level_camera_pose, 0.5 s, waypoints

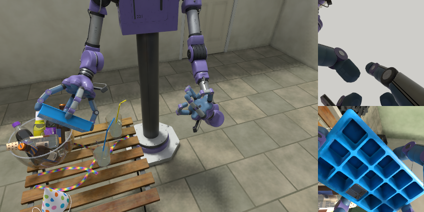R -357 540 600, -26 45 -86, -79 -61 -9, 182, tips 0 -101 177, 59 3 178, -1 100 179, -63 3 178. L 125 555 750, -62 -73 -29, 20 21 -96, 15, tips 0 0 179, 35 0 132, 0 -34 132, -34 0 132. Camera 867, 0 63 78, 100 0 0
R411635400474545414421439491182t500500500i500500500m500500500r500500500 L531639438438427471520521404015t500500500i500500500m500500500r500500500

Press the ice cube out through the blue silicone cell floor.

R385640398458516411438423515167t499535504i469499492m500457502r537494488 Lt500501501m500499501
